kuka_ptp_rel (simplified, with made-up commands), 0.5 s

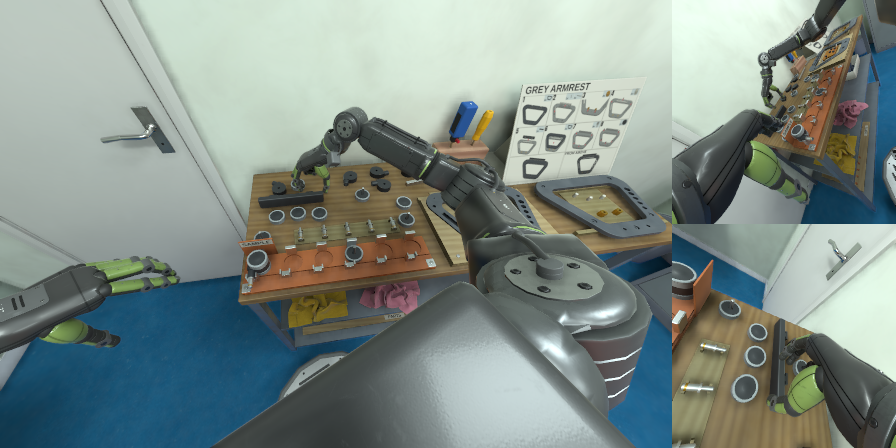R joints 57 47 -50 88 79 -68 -18, 550 -226 93, -3 0 -100, 67 74 -2, 57, tips 15 11 124, 24 83 125, 7 83 125, -10 40 66, -21 39 60. L joints 50 83 -48 134 113 -44 -30, 335 170 196, 10 -29 -95, -33 89 -31, 96, tips 15 12 123, 21 -106 124, 4 -106 125, -13 -107 122, -28 -104 102. Torso joints 412. Base. Head -30 52. Camera 87 -37 554, 53 -31 -79, -50 -87 0

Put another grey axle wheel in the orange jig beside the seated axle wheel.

R: PTP_REL {A1 7.71, A2 -16.30, A3 -1.26, A4 -30.24, A5 -5.70, A6 4.46, A7 -5.68}
R: GRIP(57.3)
L: PTP_REL {A1 -0.01, A2 0.11, A3 0.01, A4 0.12, A5 0.03, A6 0.07, A7 0.01}
